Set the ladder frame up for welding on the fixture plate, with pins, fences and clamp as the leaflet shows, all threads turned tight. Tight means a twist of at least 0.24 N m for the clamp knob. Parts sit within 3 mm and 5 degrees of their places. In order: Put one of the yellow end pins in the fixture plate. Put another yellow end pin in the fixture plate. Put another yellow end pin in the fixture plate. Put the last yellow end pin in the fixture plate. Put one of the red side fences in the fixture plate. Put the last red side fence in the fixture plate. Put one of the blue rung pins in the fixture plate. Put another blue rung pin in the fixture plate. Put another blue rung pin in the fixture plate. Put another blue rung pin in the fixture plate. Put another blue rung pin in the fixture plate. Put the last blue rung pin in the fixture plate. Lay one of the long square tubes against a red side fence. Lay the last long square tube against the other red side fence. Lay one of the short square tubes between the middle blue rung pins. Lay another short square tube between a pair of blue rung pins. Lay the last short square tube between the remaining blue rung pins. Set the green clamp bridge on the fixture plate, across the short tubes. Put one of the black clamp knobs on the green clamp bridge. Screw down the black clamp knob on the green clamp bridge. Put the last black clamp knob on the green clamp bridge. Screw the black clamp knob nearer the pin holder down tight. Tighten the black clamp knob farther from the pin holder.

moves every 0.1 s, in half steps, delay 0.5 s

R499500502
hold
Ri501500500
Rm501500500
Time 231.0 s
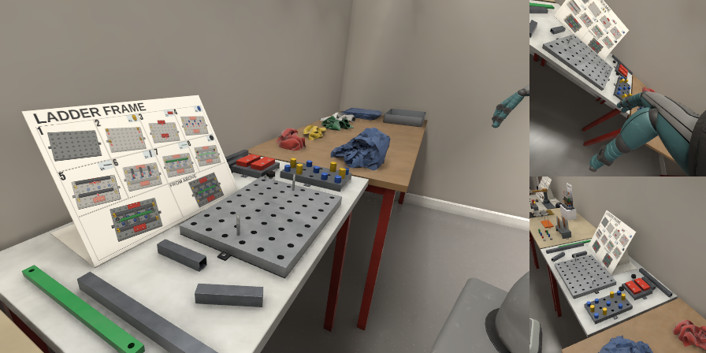C521 R635528394500600500430500571081t513490603i520589604m505590605e625488306

Ri502500500m502500500
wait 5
R497494501
R497482501e500482500
R497464501e500464500
R499448502e500448500
R499436502e499444502
R499436502e499444502
R497440501e499446502
R497446501e500448500
R497448501e500448500
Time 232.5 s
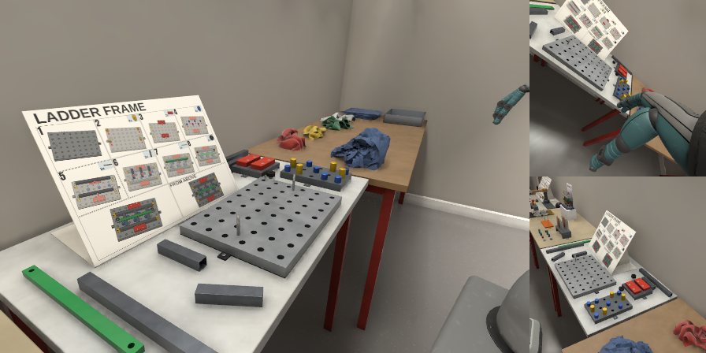C521 R635525394500600500430500571081t513490603i520589604m505590605e624486306

R499456502e500448500
R499472502e503458499
hold
hold
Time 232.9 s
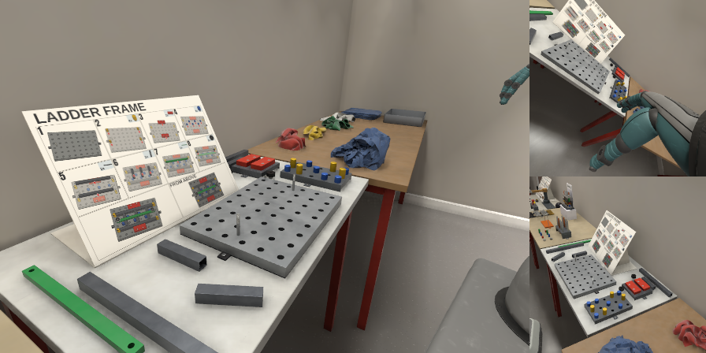C521 R635514394500600500430500571081t513490603i520589604m505590605e624476307

hold
hold
hold
B500499500
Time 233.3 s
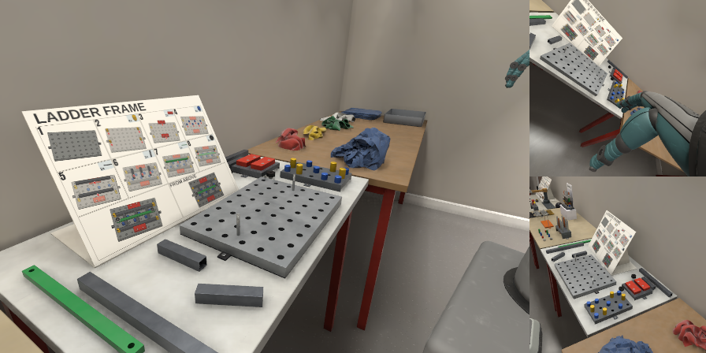C521 R635506394500600500430500571081t513490603i520589604m505590605e624467306

B503495502
R499500504 B506488504
B511480507
B515473509
B519466512
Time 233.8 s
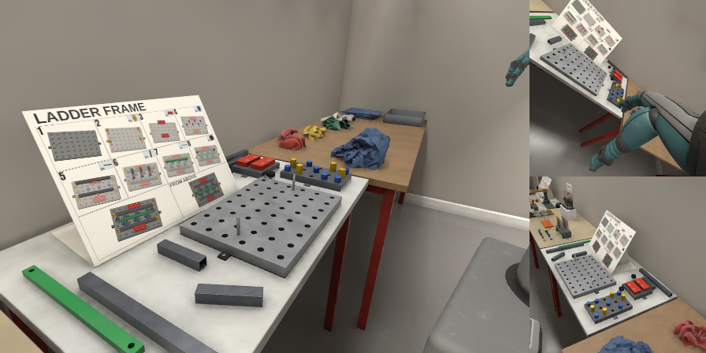C521 R635506394500600500430500571081t513490603i520589604m505590605e625466306

B523459515
B526453517
B529448518
B532443520
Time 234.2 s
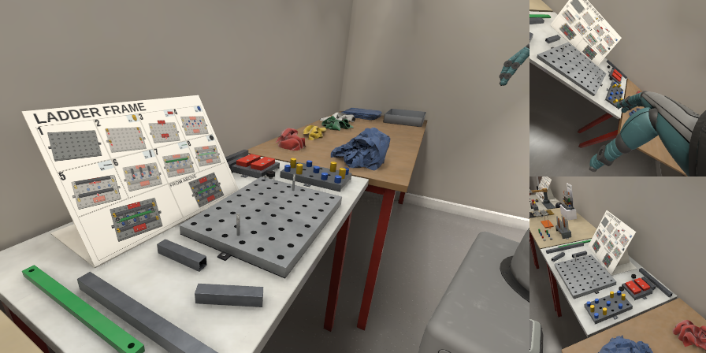C521 R635506400500600500429500570081t513490603i520589604m505590605e626466311

B534439521
R499500504 B535437522
B536435523
B537434524
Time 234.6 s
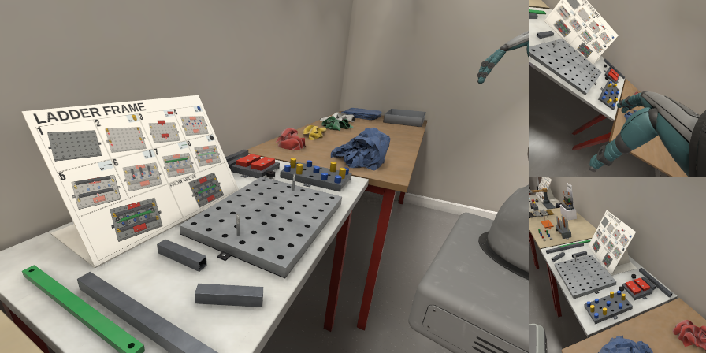C521 R637506417500600500426500568081t513490603i520589604m505590605e631466329

B537434523
B537435523
B535437522
B533441521
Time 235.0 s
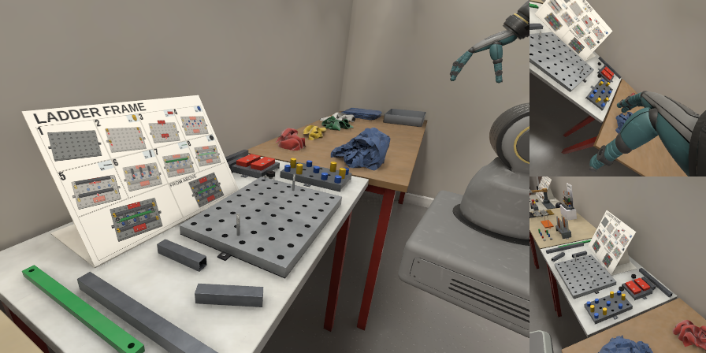C521 R637506449500600500422500562081t513490603i520589604m505590605e637466357

B531445520
B529449518
B526454516
B522460514
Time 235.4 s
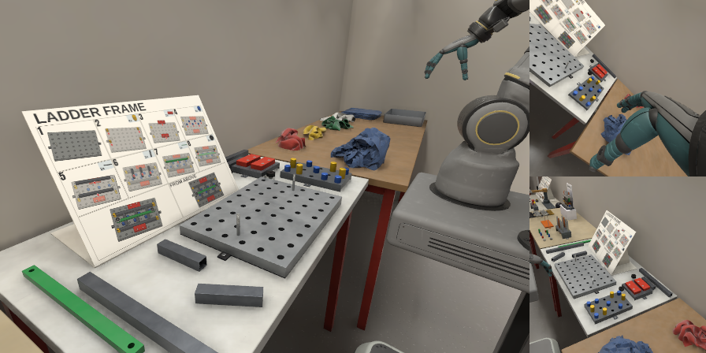C521 R636506480500600500418500557081t513490603i520589604m505590605e641466388

B518467512
B514474509
B510482506
B506490504
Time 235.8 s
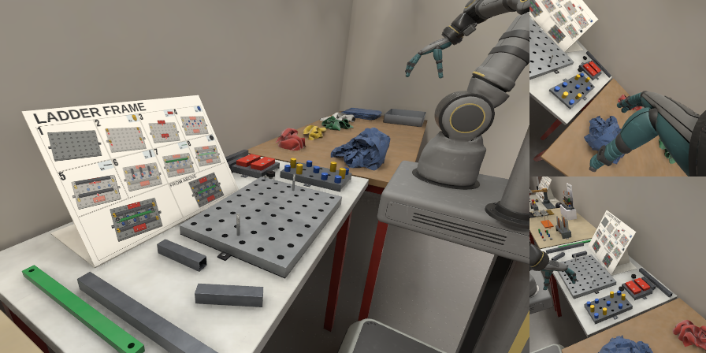C521 R633506506500600500415500553081t513490603i520589604m505590605e643466415

hold
hold
hold
hold
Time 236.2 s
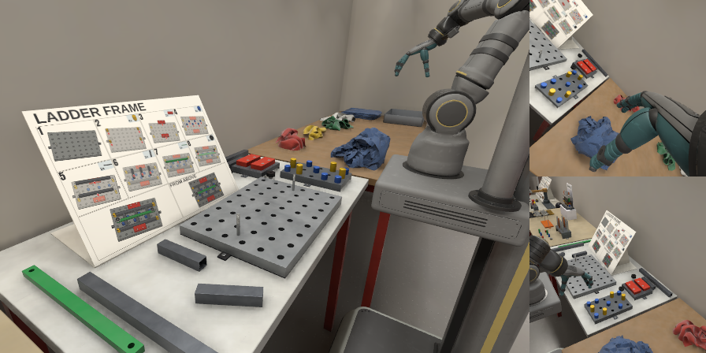C521 R631506521500600500413500550081t513490603i520589604m505590605e644466432

hold
R488506504500504500500t500504501i500492501m500495500
R476516506500508500500t500510501i500487501m500489500
R454532511500516500500t500511501i500486501m500488500
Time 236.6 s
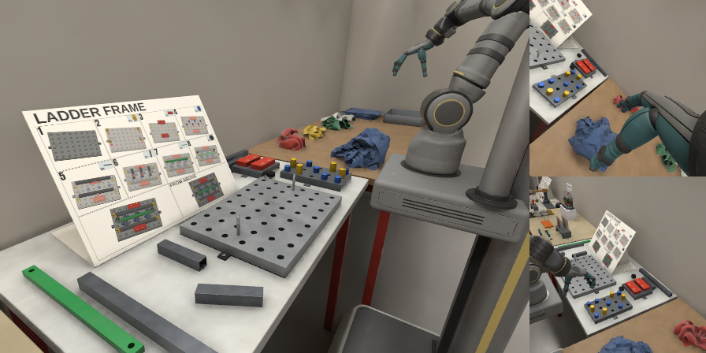C521 R630506522500600500413500549081t513490603i520589604m505590605e644466435

R432546516500524500500t500513500i500489500m500488500
R411560521500532500500t500511500i500489500m500488500
R397570524500536500500t500512500i500489500m500488500
R390576526500538500500t500511500i500496500m500489500
R388578527500540500500t500505500i500495500m500495500
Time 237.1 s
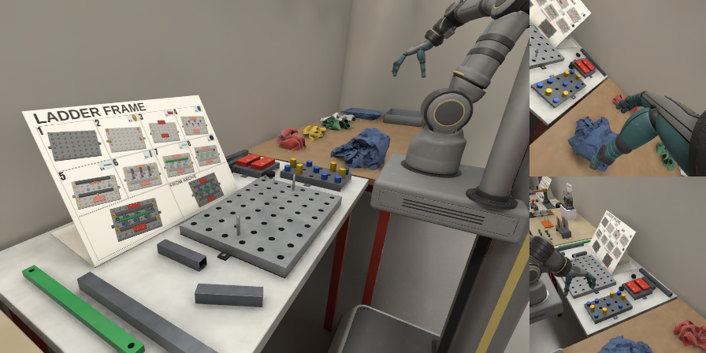C521 R629507523500600500414500551078t513493604i520582605m505585605e643466435

R387578525502540501500t500503500m500496500
R388578521502540501500i500498500
R388578515502540501500t501510499i500494499m500494499
R388578510502540501500t500501500i500499500m500499500
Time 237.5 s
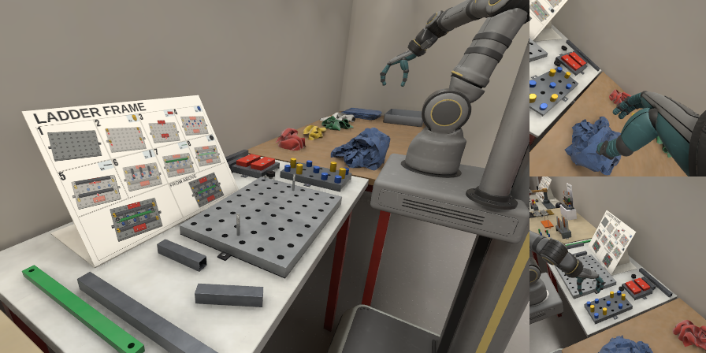C521 R616516526500600500424500565049t513507605i520568606m505570605e638464433

R386578503502542501500t500501500i500501500
R386578499502540501500i500503500
R386580492502540501500
R386580486501540503500m500501500
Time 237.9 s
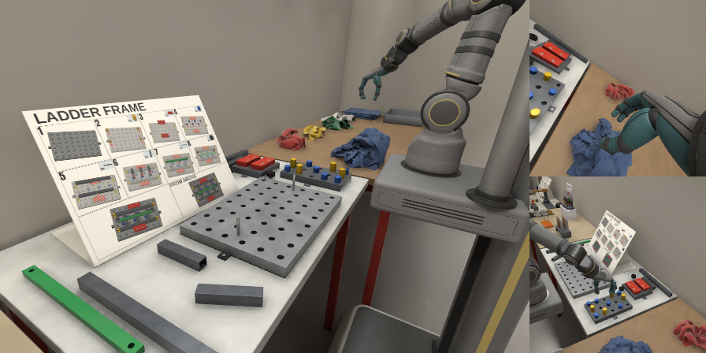C521 R597530530500600499441500581037t513513605i520563606m505564605e629462437

R386578480501540503500
R387576476501540503500e379534511
R391576473502540501500
R391576471502540501500
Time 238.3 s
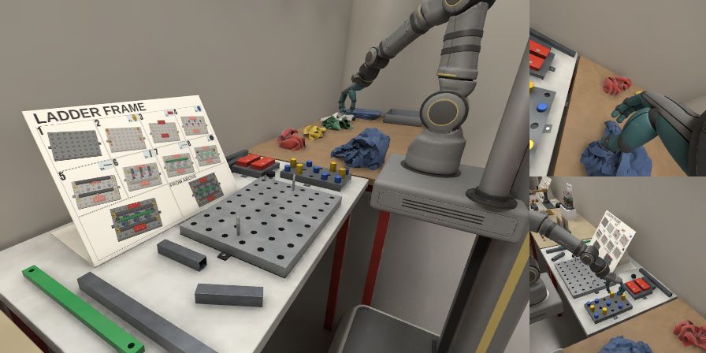C521 R578543531501600500463501593034t513516605i520563605m505562605e616461443

R392576469502542501500
R396576471500540500500
R408576473499538502500
R425572477499532502500
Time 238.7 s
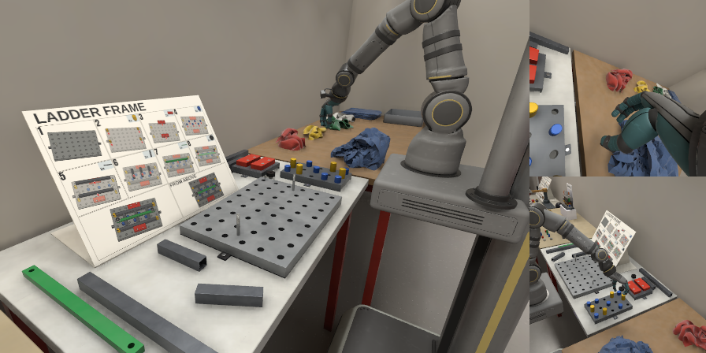C521 R559557527500600499485501599035t513516605i520563605m505563605e599464448

R452560485501522503500
R476546491500512500500
R492526497500506500500
hold
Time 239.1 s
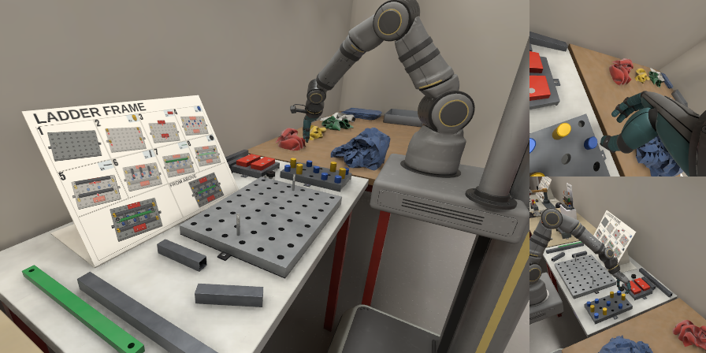C521 R540570522501600500510500600035t513516605i520563605m505563605e577475447

hold
hold
hold
hold
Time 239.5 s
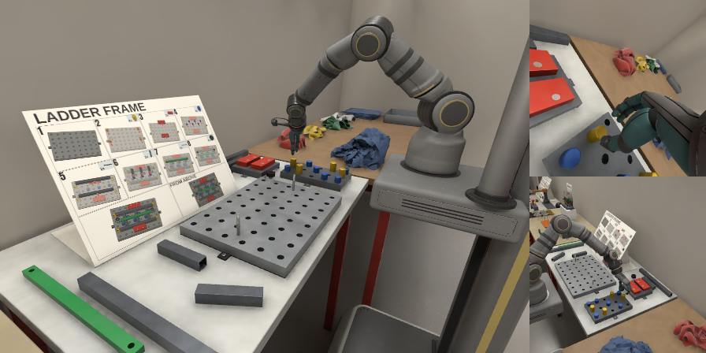C521 R530582519500600500525500597035t513516605i520563605m505563605e566486446

hold
R499498502
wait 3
R502508501
R504516501
R504532501
R504542501
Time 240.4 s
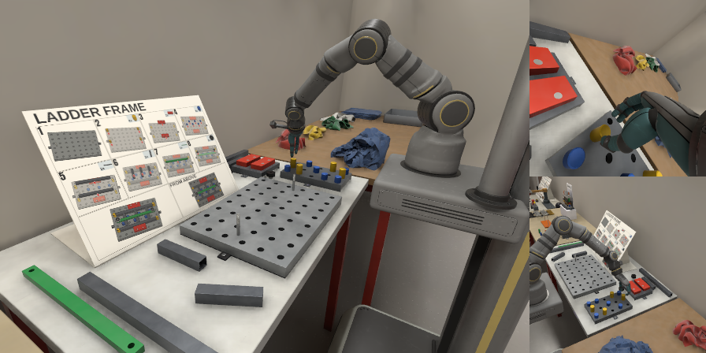C521 R529583519500600500526500597035t513516605i520563605m505563605e565487447

R502542501
R502532501
R499518502
hold
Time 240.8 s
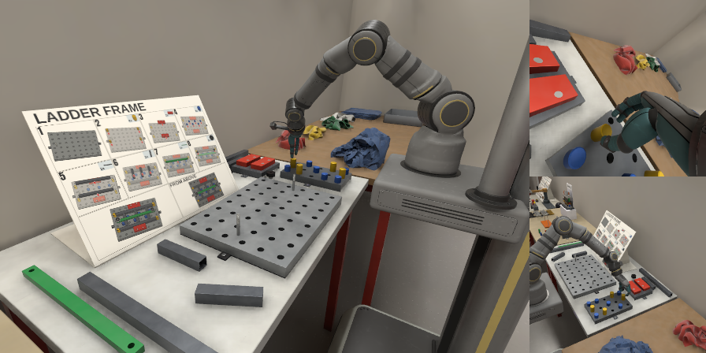C521 R530585519500600500526500597035t513516605i520563605m505563605e565487447

hold
Rt500503500i500498500m500497500
Rt500509500i500492500m500491500
Rt500512500i500488500m500488500
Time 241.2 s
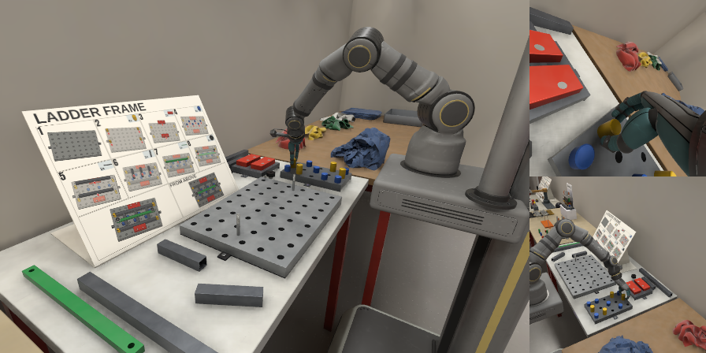C521 R530591519500600500526500597035t513516605i520563605m505563605e562491447

Rt500511500i500488500m500489500
Rt500501499i500501499m500501499
R502500501t500506497i500502499m500500498
Rt501513495i499500498m500497497
Rt501514496i499496499m500495498
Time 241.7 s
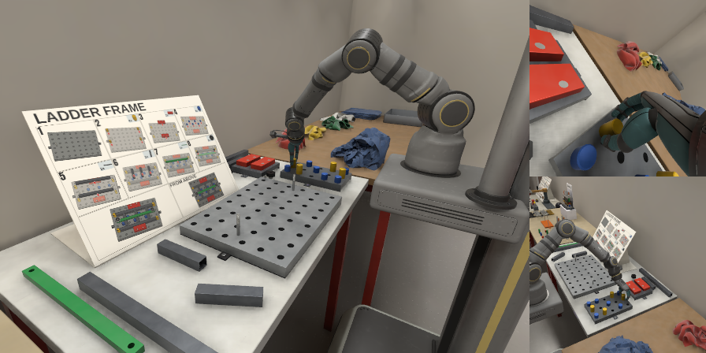C521 R530592519500600500526500597030t513518605i520561605m505560605e562492447

R501498503t501513496i499494498m500492497
R501486503i499494499
R501472503
R499450502
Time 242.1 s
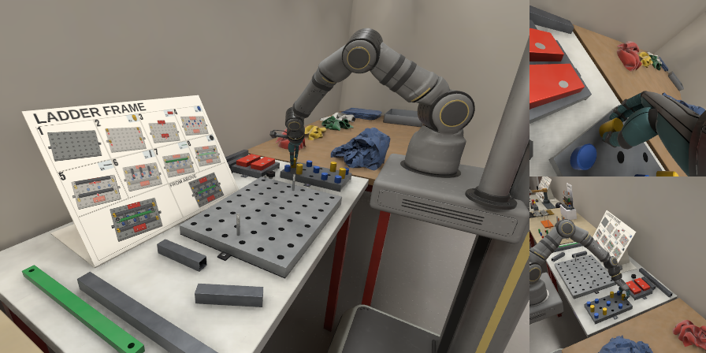C521 R530592519500600500526500597020t513523605i520555605m505556605e562492447

R499434497500498500500
R490424481500492500500
R481426459500486500500
R463448427500476500500
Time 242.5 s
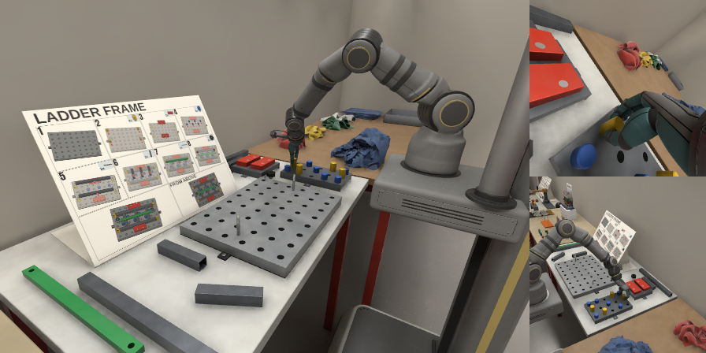C521 R530592519500600500526500597017t514525604i520555604m506555605e562492447

R448474402500468500500
R438494384500462500500
R436502379500462500500
R438504377500462500500
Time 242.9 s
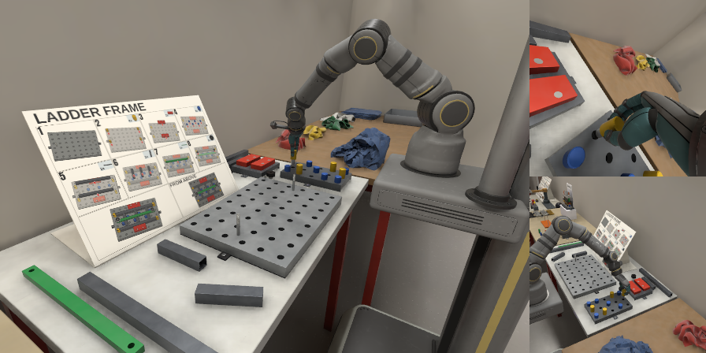C521 R529582518500600500525500597017t514525604i520555605m506555605e566486446

R438504377500462500500
R438502377500462500500
R436502377498462499500
R436502379498464499500t500512496i500494498
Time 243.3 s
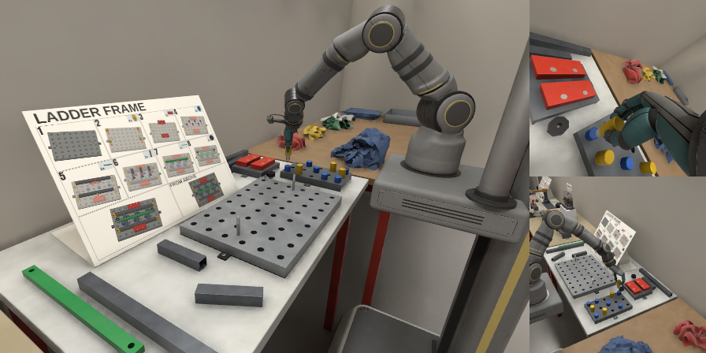C521 R522575503500600500508500600017t514525604i520555605m506555605e570480438

R436504379500464500500
R436504379499462502500
R438504377499462502500e494514475
R438502377498462499500
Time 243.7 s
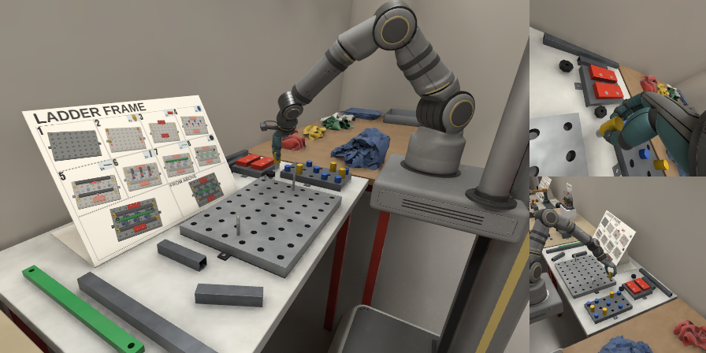C521 R512576485500600501488499599017t514525604i520555605m506555605e571479429

R438502379500464500500
R436502379500462500500
R436502379499462502500
R436502377497462501500
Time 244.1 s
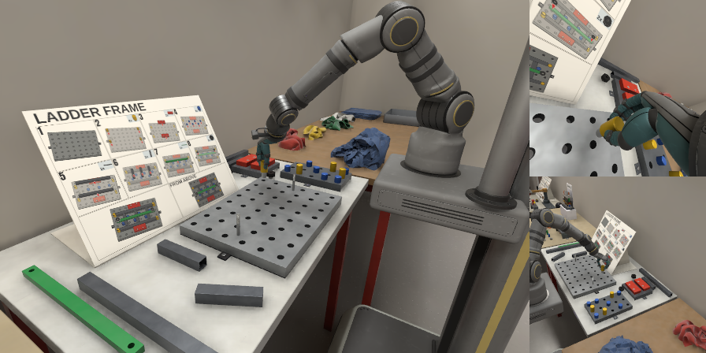C521 R500577461500600501464499593017t513525604i520554604m506555605e571481422

R438502379497464501500
R438502379500464500500
R439504382500462500500
R444510390499464502500
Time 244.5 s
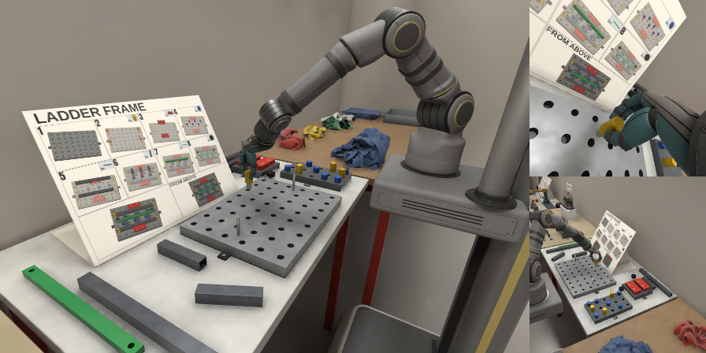C521 R489578439500600501444500583017t513525604i520554604m506555605e569485418

R453518408497466501500
R467524439497476501500
R482526468499484502500
R493520489
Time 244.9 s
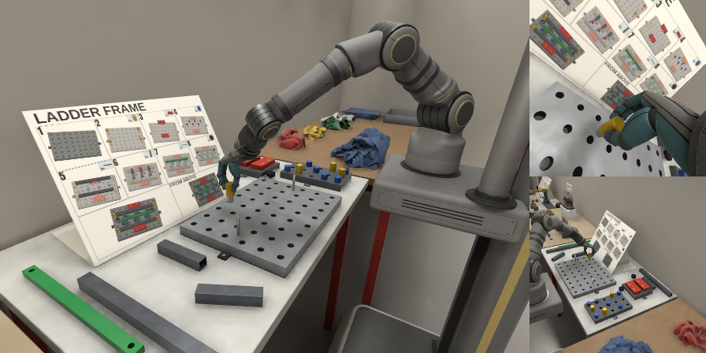C521 R478578418500600500427500568017t513525604i520554604m506555605e565492414

hold
hold
hold
R503504499502500505500
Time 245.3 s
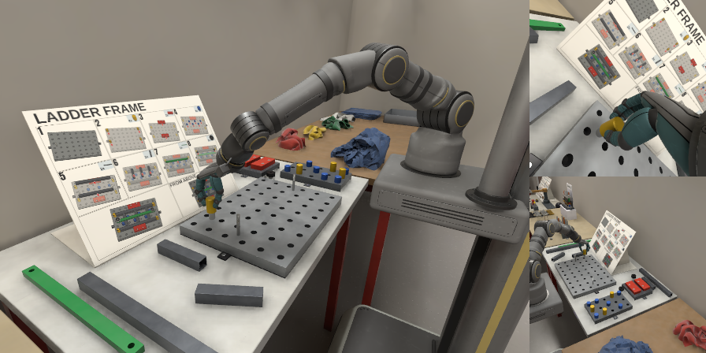C521 R469581400501600500415500553017t513525604i520554604m506555605e561502411

R504508495507500509500
R504518495
R503522499
R501520503
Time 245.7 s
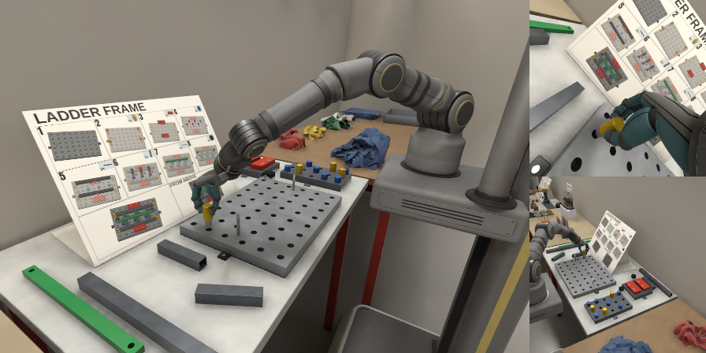C521 R468584399500600500413500550017t513525604i520554604m506555605e560505411

R499514502
hold
hold
hold
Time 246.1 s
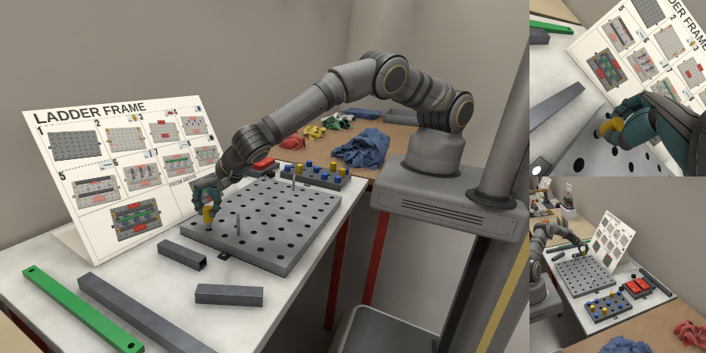C521 R468586398496600503413495550017t513525604i520554604m506555605e561505408

hold
R501504503
R501512503
R501516503
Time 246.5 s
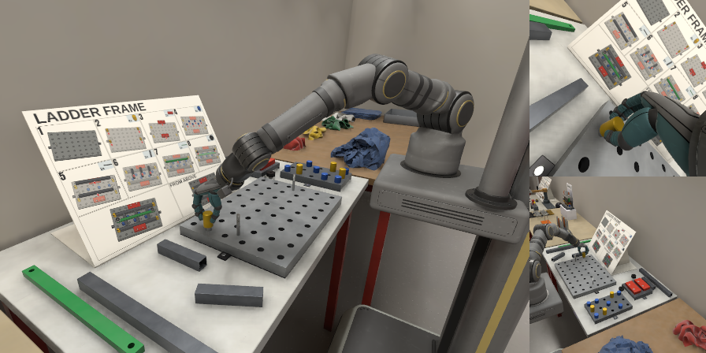C521 R468589398496600504413495550017t513525604i520554604m506555605e561507407

R500514500t501509498i499495499m499494498
Rt500503500i500498500m500498500
Rt500499500i500501500m500501500
Rt500499500i500502500m501502500
R501502503t500499500i500503500m500502500
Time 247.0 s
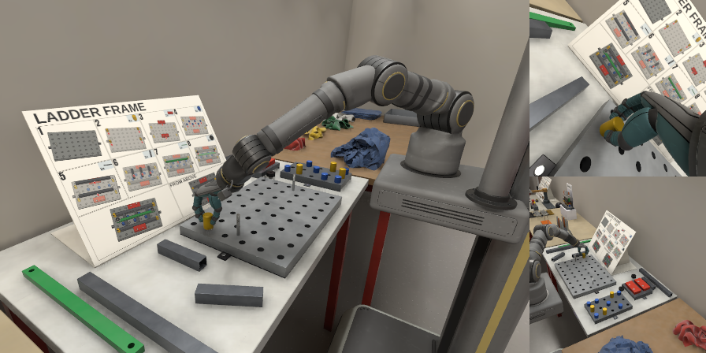C521 R468590398496600504413495550017t513525604i520554604m506555605e561508407

Rt500498500i500503500m500503500
Rt500494500i500505500m500505500
Rt500493500i500505500m500505500
hold
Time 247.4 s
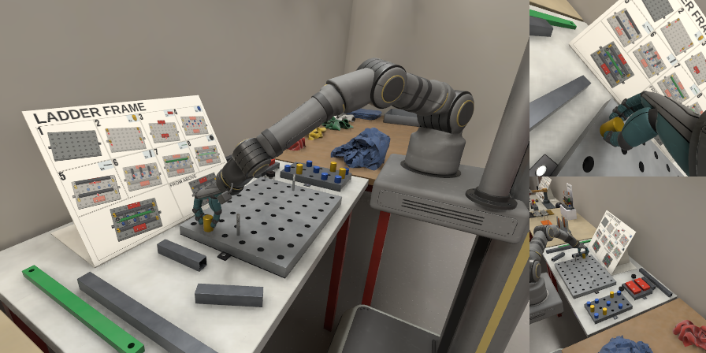C521 R468592398496600504413494550019t513524604i521555605m505556605e560509407

Ri499503500
R501496503
R501484503i500501500
R501470503
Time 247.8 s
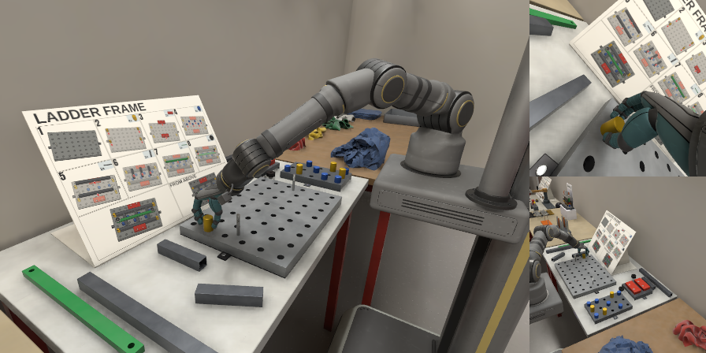C521 R468592398496600504413495550027t513520604i521559605m506560605e560509407

R505446508500502500500
R512432519500508500500
R532442552500520500500
R553464583498532499500
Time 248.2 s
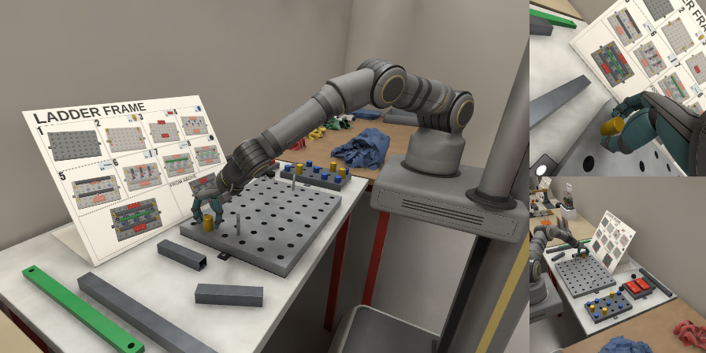C521 R468592398496600504413495550034t513516604i520563605m506563605e560509407

R569484608498540499500
R576492619498544499500
R579496622498544499500
R581498623498544499500
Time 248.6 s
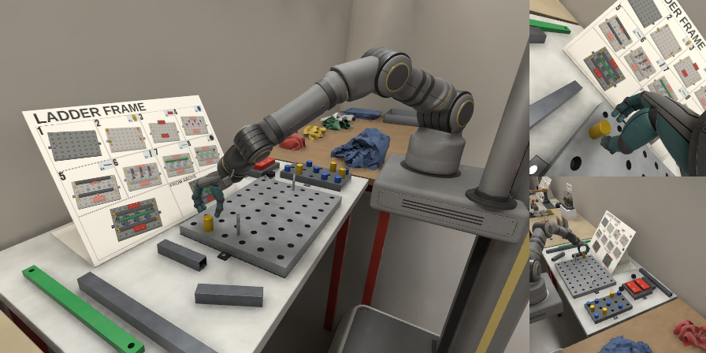C521 R469583400496600504415494552034t513516604i520563605m506563605e562504408

R580498625498544499500
R580498625499544497500
R578498624499544497500e514468533
R578498624499542497500
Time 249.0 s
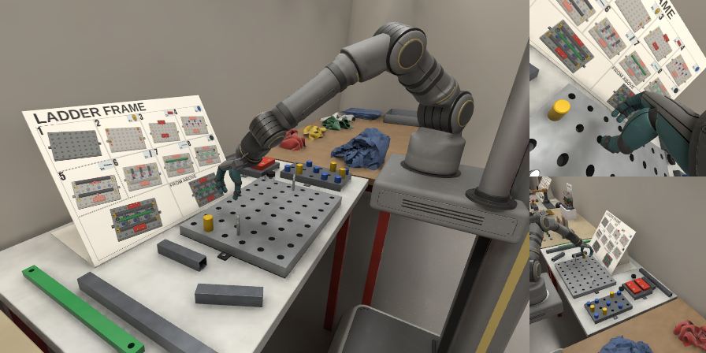C521 R479580415496600503426495567034t513516604i520563605m506563605e567492409

R578498624498542499500
R578498624498542499500
R579498622498544499500
R579498622499544497500
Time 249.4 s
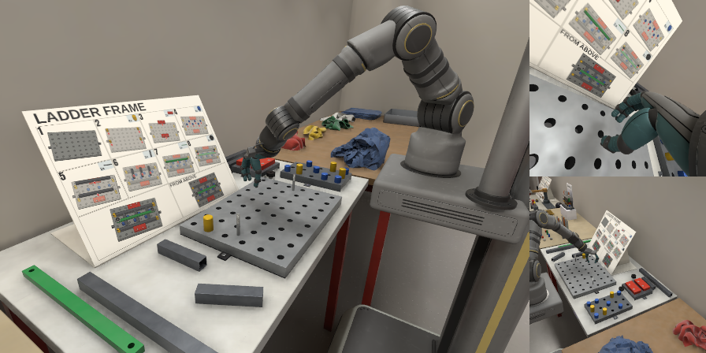C521 R494580439497600503449496586034t513516604i520563605m506563605e572485412

R579498622498544499500
R579498622498542499500
R579498622498542499500
R575498621499542497500
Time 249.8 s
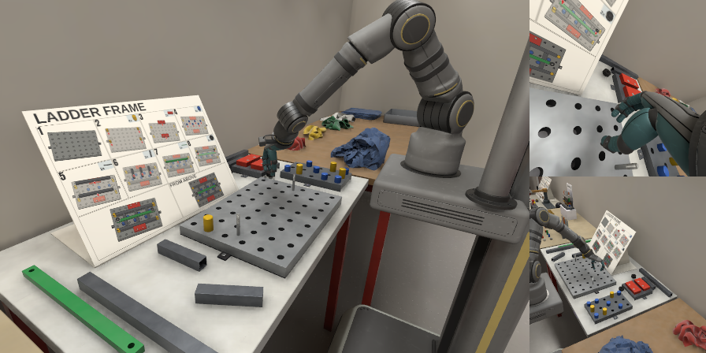C521 R508579460498600502472498596034t513516604i520563605m506563605e574480418

R570504611499540497500
R559514594498536499500
R541524564498526499500
R523528536500518500500
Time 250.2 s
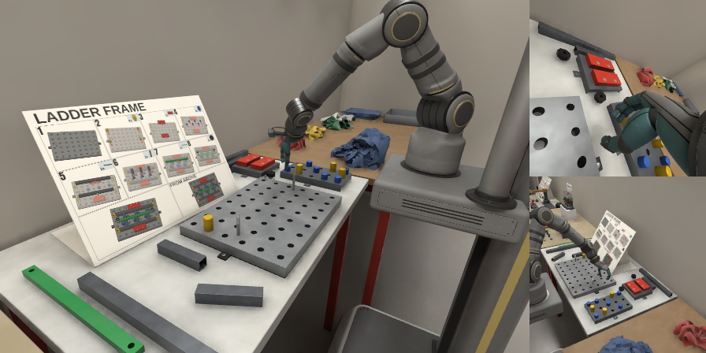C521 R521579481499600501497499600034t513516604i520563605m506563605e574478425

R509520516
hold
R501502503500500500500
hold
